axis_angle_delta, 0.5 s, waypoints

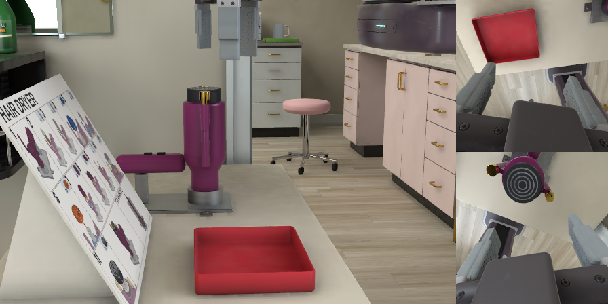R 429 -47 310, 0 1 -100, 56 -83 -1, 94. L 416 238 310, 0 0 -100, -34 -94 0, 94. Base. Camera 499 1253 361, -6 -98 -20, -100 7 0

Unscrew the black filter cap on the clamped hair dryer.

right position: 3.3 3.3 -5.2; rotation: -0.29 -0.47 0.83 0.7
left position: -0.1 0.0 0.0; rotation: 0.01 -1.00 0.07 0.2
base: 0.0 0.0 0.0
